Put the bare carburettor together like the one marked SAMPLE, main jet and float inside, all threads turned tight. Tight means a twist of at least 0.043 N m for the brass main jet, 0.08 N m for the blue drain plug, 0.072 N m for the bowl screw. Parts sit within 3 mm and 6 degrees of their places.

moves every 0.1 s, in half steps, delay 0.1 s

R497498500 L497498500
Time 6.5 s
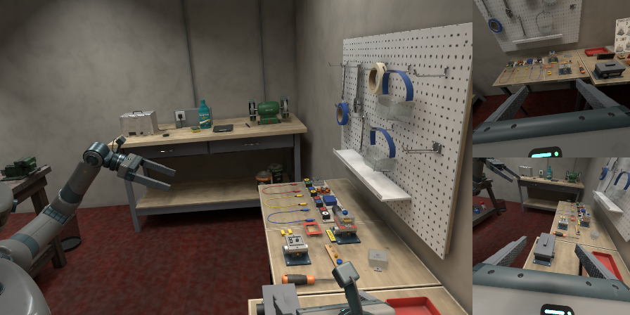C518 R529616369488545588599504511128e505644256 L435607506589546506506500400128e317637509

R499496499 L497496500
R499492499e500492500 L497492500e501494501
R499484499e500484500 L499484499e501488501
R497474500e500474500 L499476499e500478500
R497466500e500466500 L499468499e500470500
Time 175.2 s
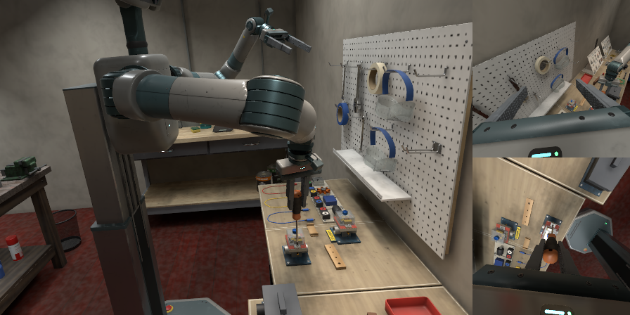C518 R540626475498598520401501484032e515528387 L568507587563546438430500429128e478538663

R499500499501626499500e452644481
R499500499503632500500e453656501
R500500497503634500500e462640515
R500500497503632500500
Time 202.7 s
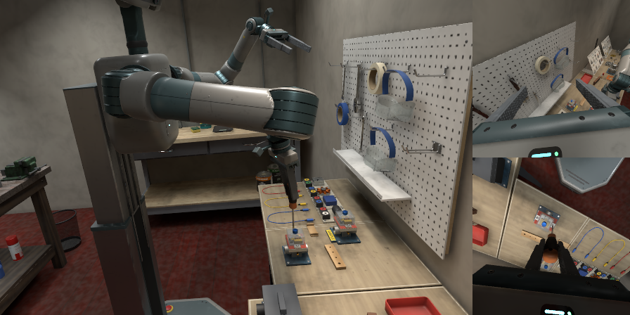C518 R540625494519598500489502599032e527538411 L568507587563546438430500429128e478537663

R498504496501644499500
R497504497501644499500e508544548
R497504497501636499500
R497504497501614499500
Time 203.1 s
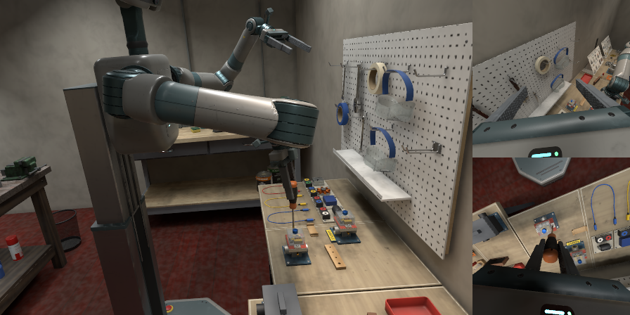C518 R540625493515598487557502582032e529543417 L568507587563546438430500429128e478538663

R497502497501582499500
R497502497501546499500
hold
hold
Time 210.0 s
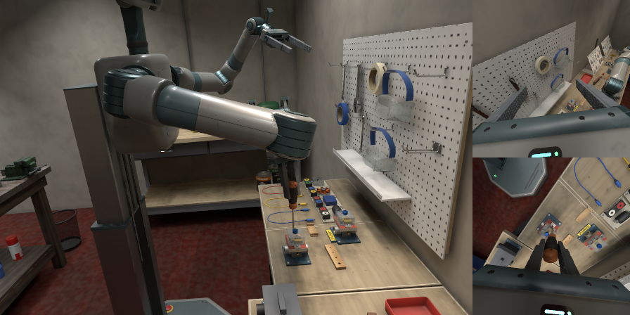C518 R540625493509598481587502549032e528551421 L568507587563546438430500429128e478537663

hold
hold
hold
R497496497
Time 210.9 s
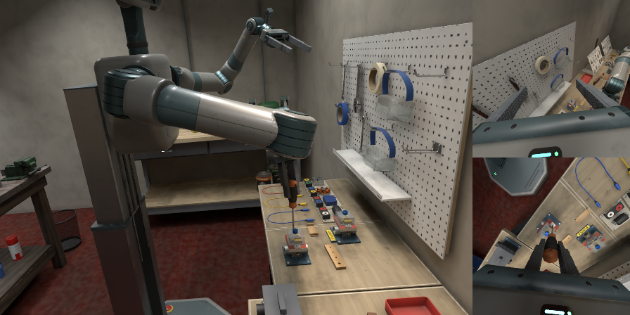C518 R540624493511598482582502558032e528550421 L568507587563546438430500429128e478537663

R497496497500366500500
R497498497500360500500
R497498497500360500500e487456443
R499498499500362500500
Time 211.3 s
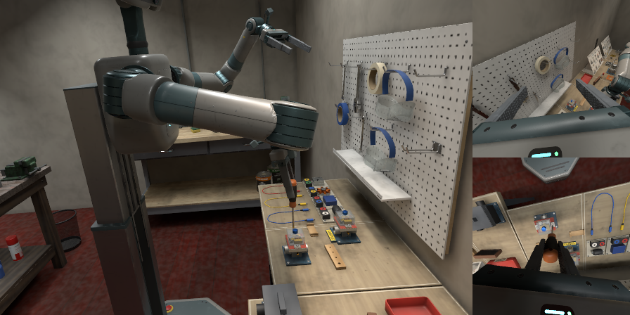C518 R540624493520598496514502599032e527542412 L568507587563546438430500429128e478538663

R499498499500366500500e489440452
R499498499500370500500
R499496499500376500500e491444465
R497498497500380500500
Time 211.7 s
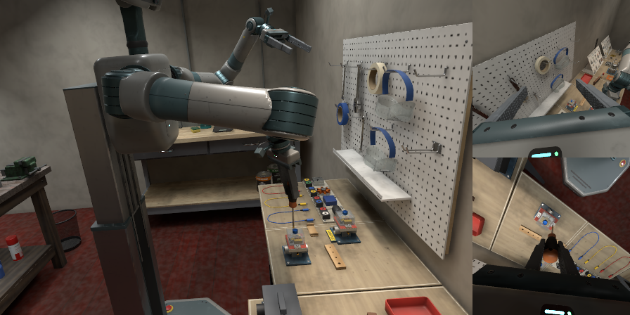C518 R540624493517598511440502580032e525532404 L568507587563546438430500429128e478537664

R497498497500384500500
R497498497500386500500
R499496499501388499500e501476501
R499498499501390499500
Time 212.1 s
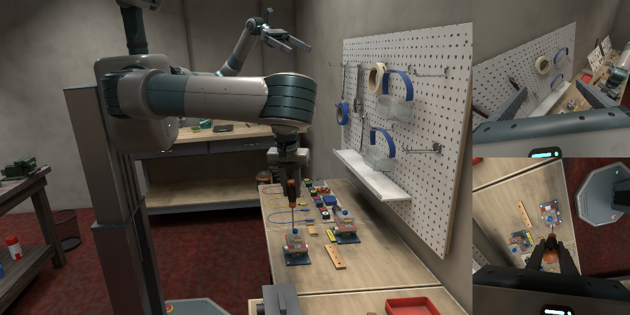C518 R540624493508598519406501533032e524528402 L568507587563546438430500429128e478537663

R499498499501390499500
R499496499500390500500
R497498497500388500500e514496529
R499498499500384500500
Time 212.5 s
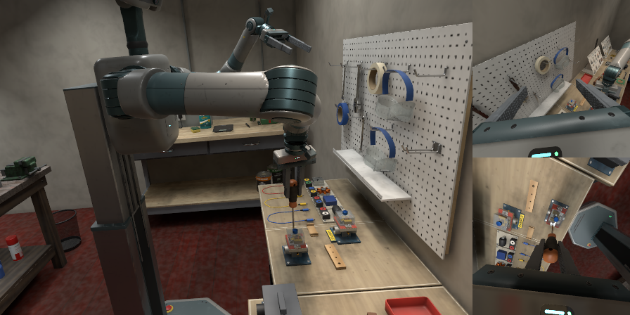C518 R540624493495598520405501470032e525525403 L568507587563546438430500429128e478538663

R499498499501378499500
R497498500501372499500e522504556
R496498499501366499500
R496498499500362500500
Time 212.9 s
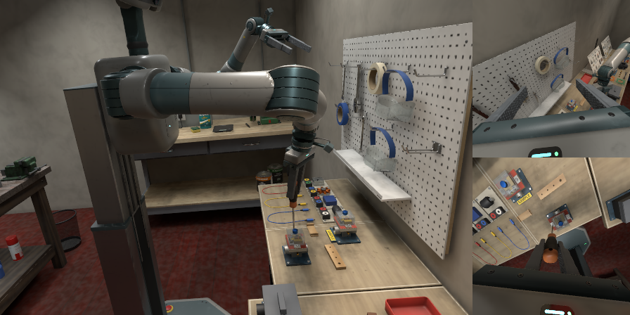C518 R540624493483598512446501416032e528526410 L568507587563546438430500429128e478538663

R497498497500358500500e522502566
R497498497500358500500
R500498497500368500500e517494561
R497500497500390500500
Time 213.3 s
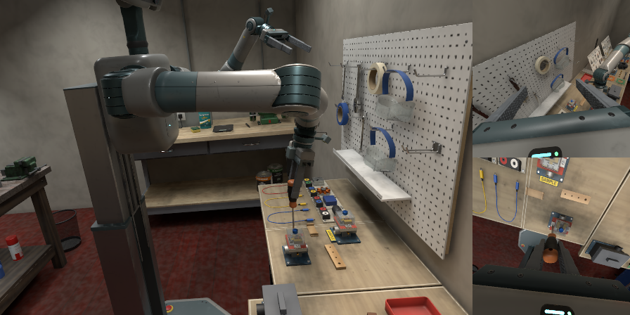C518 R540624494479598496524501403032e531526420 L568507587563546438430500429128e478537664

R497502497500420500500
R497508497500454500500
R497508497500492500500
R500506497500528500500
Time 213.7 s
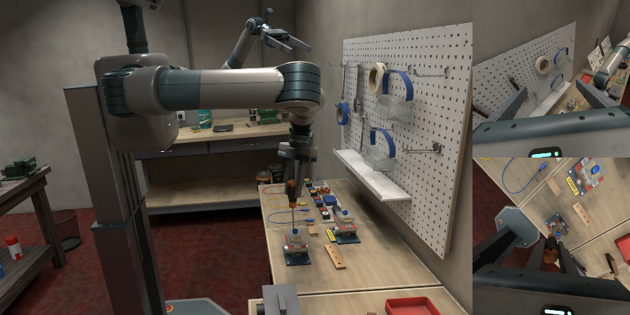C518 R540625494484598486571501430032e533526427 L568507587563546438430500429128e477537664

R500502497501562499500e495506479
R497502497501596499500
R497500497501622499500e488504454
R499500499500636500500
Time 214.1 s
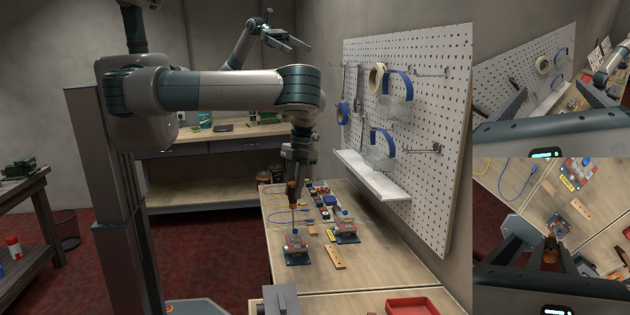C518 R540625493481598491549502413032e532526423 L568507587563546438430500429128e477537664

R499500499500638500500
R499500499500638500500e480504444
R499500499500634500500
R499500499500630500500
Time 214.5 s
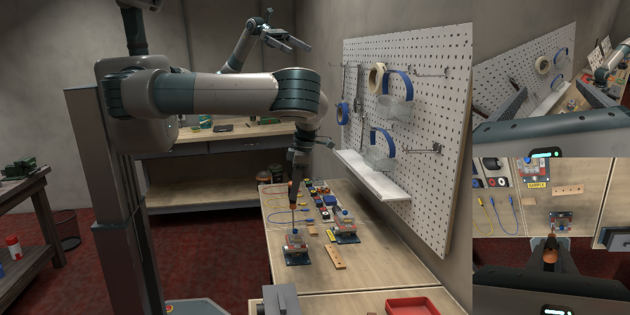C518 R540626493481598509463502407032e528527411 L568507587563546438430500429128e478537663

R499500499500624500500e483498460
R499500499500618500500
R500500497500614500500
R499500499500614500500e481540467
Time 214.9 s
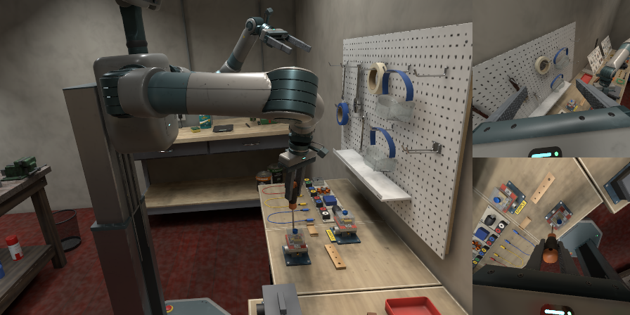C518 R540626493492598519411502455032e525526404 L568507587563546438430500429128e477537664

R499500499500616500500e474586466
R499500499500620500500e464630465
R500500497501624501500e458656481
R500500497503628500500e460652499
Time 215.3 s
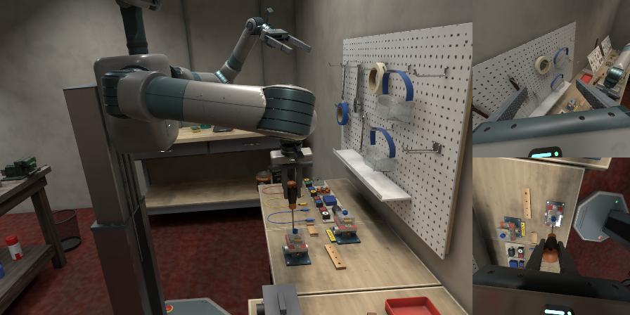C518 R540626494506598519402502519032e521543399 L568507587563546438430500429128e478537663

R501500499503632500500
R501500499503632500500
R501500499504618498500
R501500499503596497500
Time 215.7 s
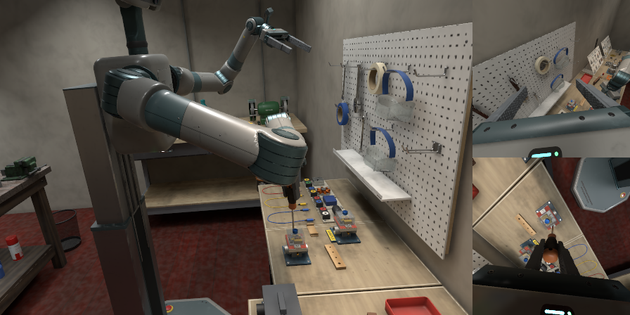C518 R540625493517598510440502580032e518559403 L568507587563546438430500429128e478537663

R501500499503562497500
R500500497501534499500
hold
hold
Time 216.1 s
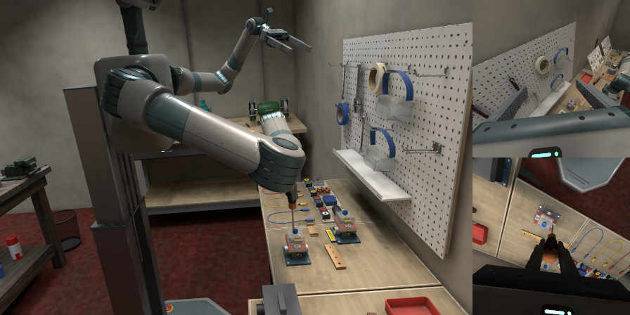C518 R540626493520598504470502595032e518562406 L568507587563546438430500429128e478538663

hold
R501492499
R501482499
R501462499
R500440497
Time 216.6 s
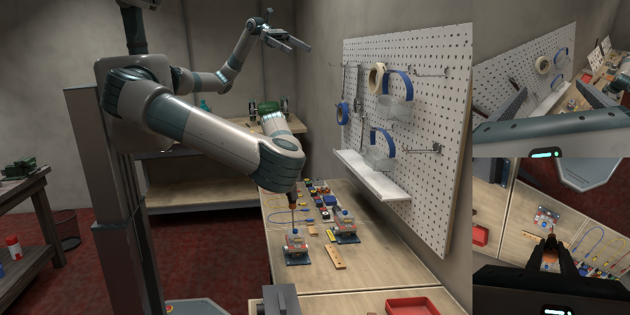C518 R540626493519598504470502596032e518562406 L568508587563546438430500429128e478538663

R503418494500498500500
R499414489496486504500
R506448476491464519500
R518466462486446528500
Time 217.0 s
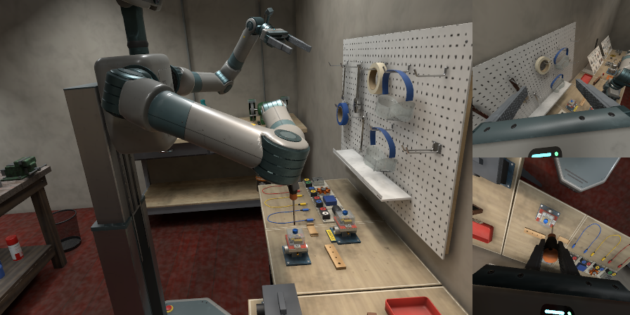C518 R541615493519598504469502595033e520557406 L568507587563546438430500429128e477537664

R529488448479428535500
R527506438474418538500
R524526432466410537500
R518536433461408534500e529470551
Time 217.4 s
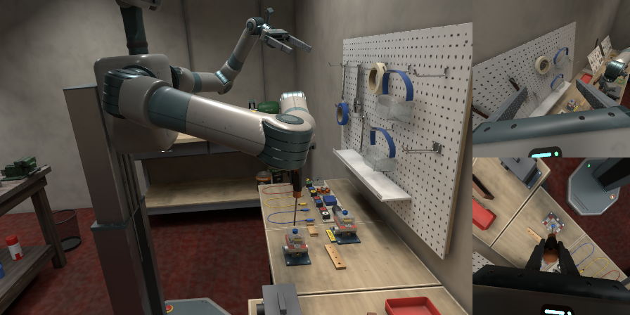C518 R545612486500600497437502578032e522549405 L568508587563546438430500429128e478538663

R515548433456408528500e536458565
R511552434453408522500e537448572
R510556436450408514500e535452575
R504558439449408508500e528472574
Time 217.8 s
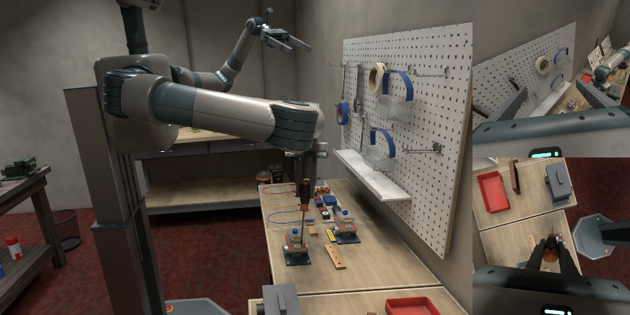C518 R548621473492594466404501527032e529540418 L568507587563546438430500429128e477537664

R499558445449408500500e519500568
R493560451449408494500e513516563
R487560455450408487500
R482562457452408481500
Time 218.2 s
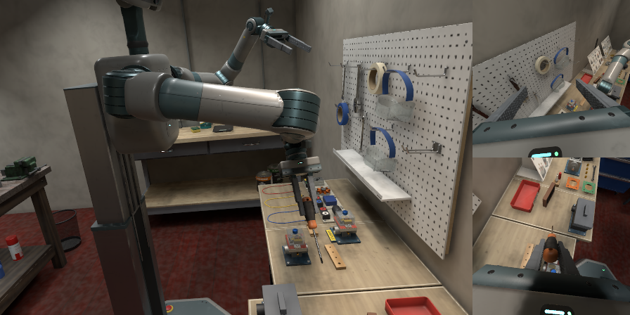C518 R548631464518579442404502473032e532541429 L568507587563546438430500429128e478537663

R478564456456408474500e495558538
R475564459460410469500e489572530
R473560462469420469500e484574526
R474550469476432470500e476582503
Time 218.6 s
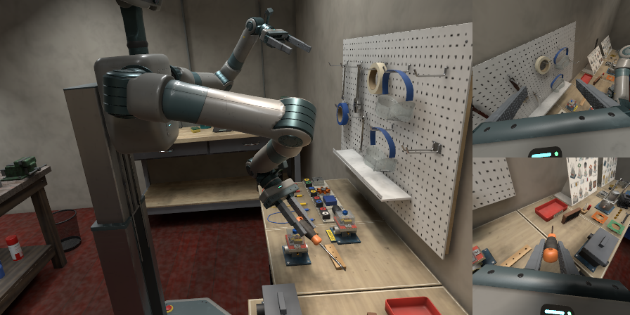C518 R545642457560557445432501427032e530552435 L568507587563546438430500429128e478537663

R476546473483440471500e455600451
R473546476487444472500e430620399
R470548473489444471500e407622370
R469548472492446471500e397608366
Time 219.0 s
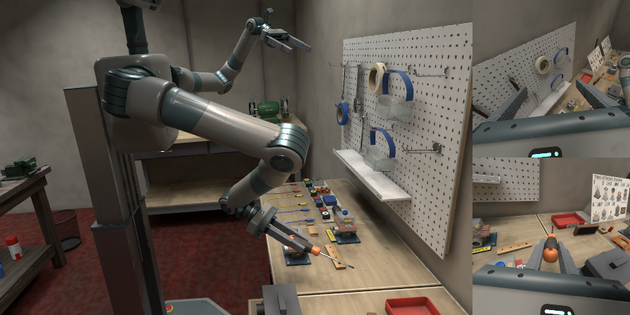C518 R541651453585541466462501407032e521570423 L568508587563546438430500429128e478538663

R472556474492454473500e403590393
R476564481495464479500e414574425
R487568491497478486500e430562455
R494564495e442552472
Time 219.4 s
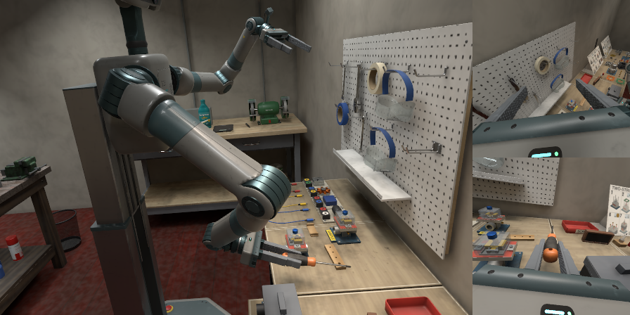C518 R537661449596526488487501401032e506584408 L568507587563546438430500429128e478537663

R499548499e458538481
R500534497e469526483
R500528497e471520484
R499530499e467524483
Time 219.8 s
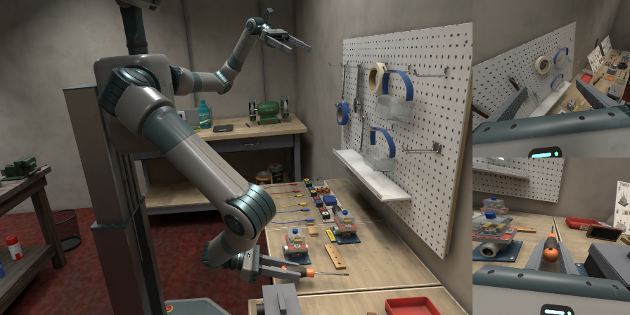C518 R537669449596525490490500401032e499590405 L568507587563546438430500429128e478538663

R497532497e465524487
R497530497e470522489
R499520499e476516491
R499514499e481512491
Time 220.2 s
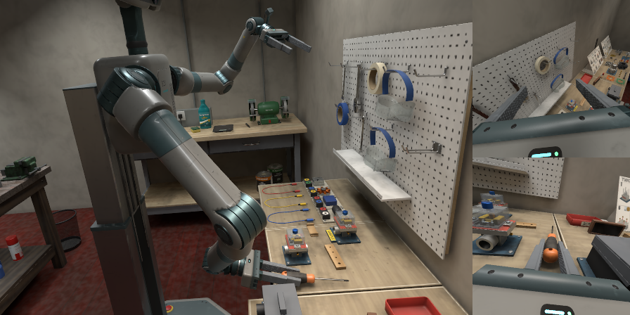C518 R537675449596525490490500401032e493595404 L568507587563546438430500429128e478538663

Re488504492
R499502499500498500500
hold
hold
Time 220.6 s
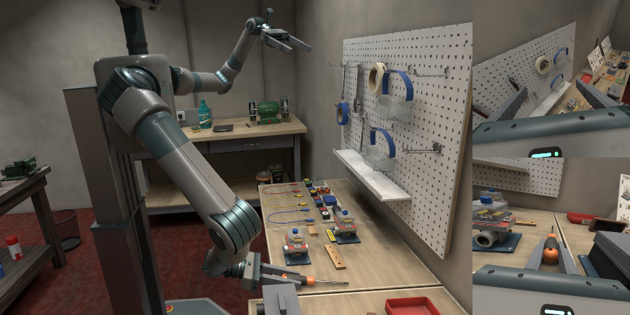C518 R537676449596525490490500400032e492596403 L568507587563546438430500429128e478538663

hold
R499498499500500500524
hold
hold
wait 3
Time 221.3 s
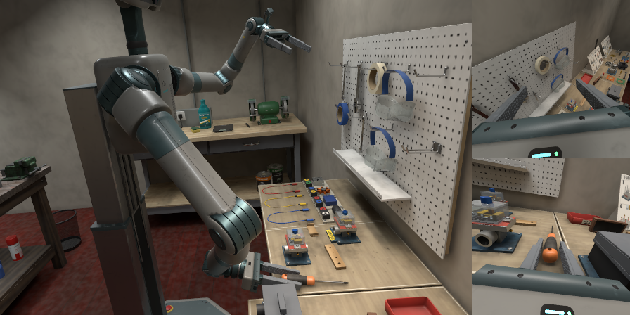C518 R537676449596525491490500400056e492595403 L568507587563546438430500429128e478538663

R499500499
hold
R499496499
R499488499e495496487
R496472499e489490474
R493456499501500501500e483486460
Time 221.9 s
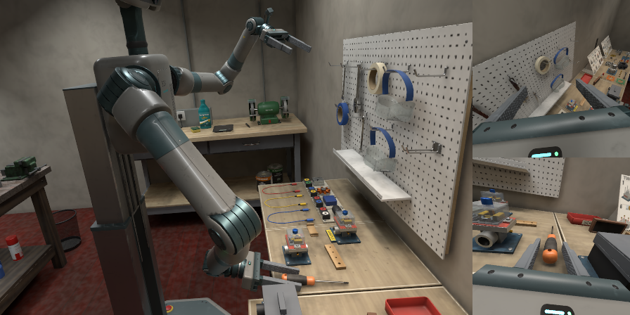C518 R537674449596525491490500400056e491595401 L568507587563546438430500429128e478538663

R483438501502500504500e475480445
R469424501500500508500e464476430
R448412504501500514500e447478419
R425404505502498521500e428480413
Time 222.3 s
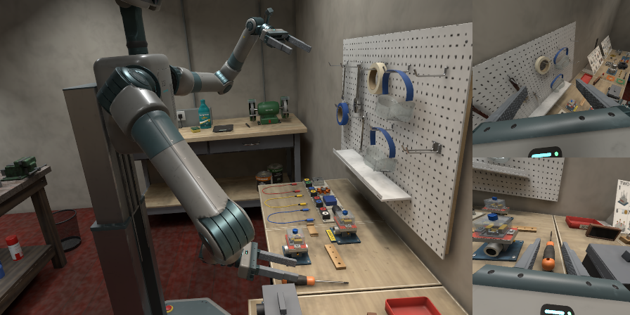C518 R532663449595530490490500401056e485591391 L568507587563546438430500429128e478538663

R413402507503498524500e421484420
R410404507503498524500e422488432
R421418507502500518500e441492455
R441440506501500514500e465496473
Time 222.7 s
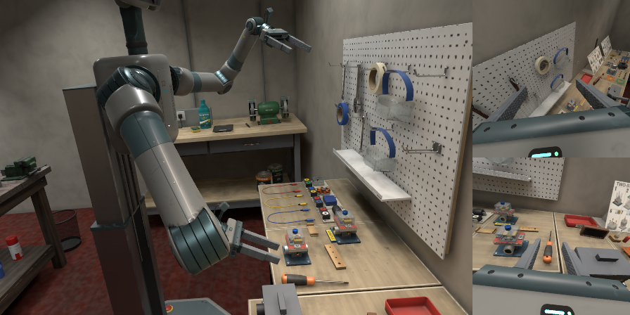C518 R518647450590544491490500400056e473589378 L568507587563546438430500429128e478538663

R462462503500500508500e487496488
hold
hold
hold
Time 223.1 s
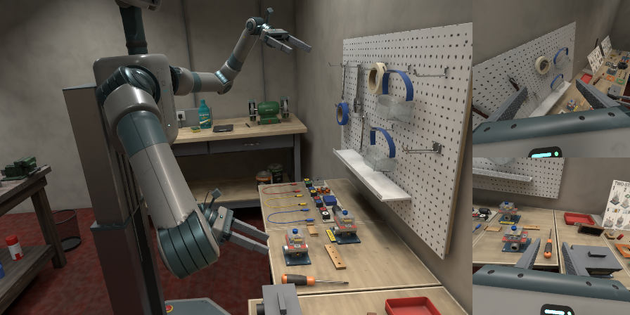C518 R514643451588547491490500400056e471589377 L568508587563546438430500429128e478538663

hold
hold
hold
hold
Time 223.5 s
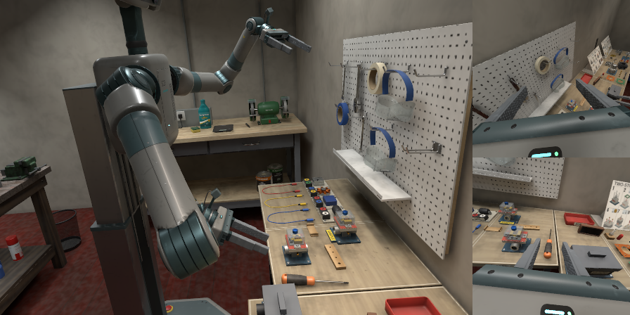C518 R514643451588547491490500400056e471589377 L568507587563546438430500429128e478538663

hold
hold
hold
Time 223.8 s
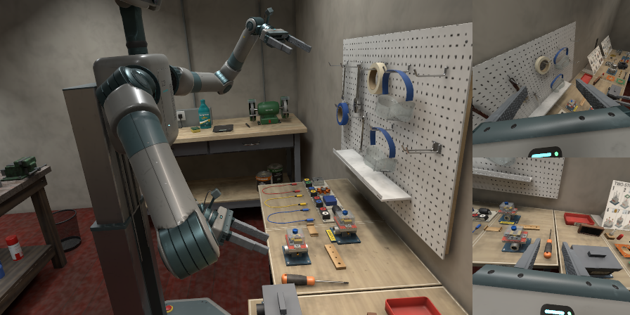C518 R514643451588547491490500400056e471589377 L568507587563546438430500429128e478538663

hold
hold
hold
hold
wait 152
done
